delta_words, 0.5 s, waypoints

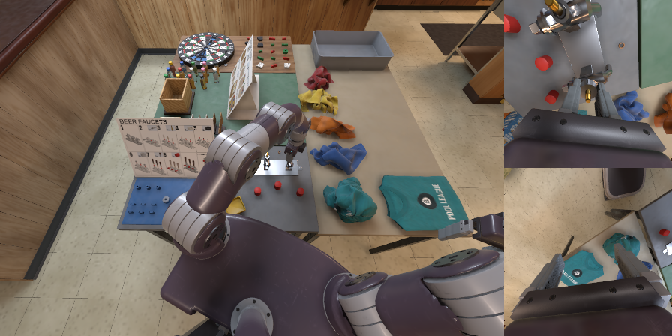R 552 558 95, 0 100 0, -91 0 42, 94. L 181 806 524, 0 100 0, 48 0 88, 29. Base. Head 25 60. Camera 918, 0 87 50, 100 0 0

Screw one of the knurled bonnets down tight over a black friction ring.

R right 0 tipaway 0 L right 0 cw 25 close 6 B500500500
